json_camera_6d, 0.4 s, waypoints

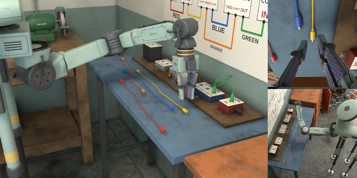R 195 19 1103, 5 95 30, 93 -16 33, 22. Base. Camera 542, -1 -91 -41
{"arm": {"position": [0.195, 0.019, 1.103], "rotation": [-0.361, -0.259, 0.896, 0.931, -0.156, 0.330], "gripper": 0.022}, "base": [0.000, 0.000, 0.000]}

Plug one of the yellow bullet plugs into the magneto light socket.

{"arm": {"position": [0.193, 0.066, 1.134], "rotation": [-0.361, -0.259, 0.896, 0.931, -0.155, 0.330], "gripper": 0.022}, "base": [0.000, 0.000, 0.000]}
